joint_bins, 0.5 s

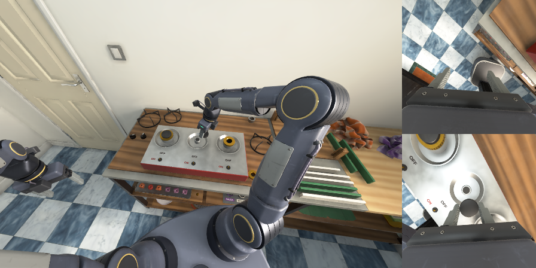R joints -7 21 -2 101 -16 50 -25, 486 -189 1018, 17 13 -98, 61 -79 0, 45. L joints 2 11 -24 100 -15 62 -9, 384 410 1024, 0 -1 -100, 18 -98 1, 88. Torso joints 534. Base. Head -18 49. Camera 47 -24 1545, 62 -21 -75, -32 -95 0

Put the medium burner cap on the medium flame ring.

171 101 116 143 141 126 74 81 128 128 128 128 128 128 128 205 128 128 128 128 128 128
